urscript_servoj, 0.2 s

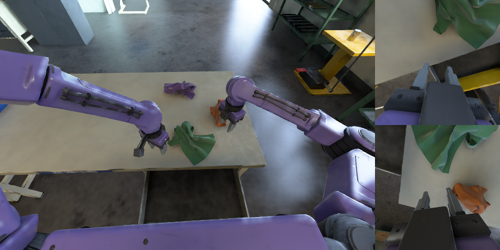R joints 73 50 105 106 -60 -117 -26, 491 -200 948, 0 0 -100, 87 49 0, 44. L joints 143 11 32 121 -34 -46 39, 395 100 944, 0 0 -100, -55 -83 0, 44. Torso joints 770. Base. Head -3 54. Camera 123 -4 1476, 58 -3 -81, -5 -100 0
servoj([1.2820, 0.8788, 1.8301, 1.8456, -1.0550, -2.0338, -0.4619]) # right
rq_move(136) # right
servoj([2.4891, 0.1915, 0.5641, 2.1203, -0.5908, -0.7997, 0.6739]) # left
rq_move(137) # left
set_torso([0.770])
set_base([0.000, 0.000, 0.0000])
set_head([-0.0531, 0.9486])

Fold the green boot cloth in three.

servoj([1.2607, 0.8242, 1.8510, 1.8117, -1.0682, -2.0561, -0.6730]) # right
servoj([2.4323, 0.1252, 0.6286, 2.0641, -0.5924, -0.8044, 0.6474]) # left
set_base([0.000, 0.000, -0.0002])
